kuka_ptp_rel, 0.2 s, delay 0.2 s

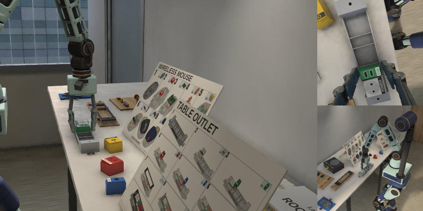R joints -6 26 15 134 -18 21 -53, 349 111 43, 0 0 -100, -100 2 0, 59. Torso joints 376. Base. Camera 142 -1212 502, 34 90 -27, 94 -34 3

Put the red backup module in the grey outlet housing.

PTP_REL {A1 0.77, A2 -1.20, A3 0.86, A4 0.13, A5 0.62, A6 1.06, A7 -0.56}
GRIP(68.0)
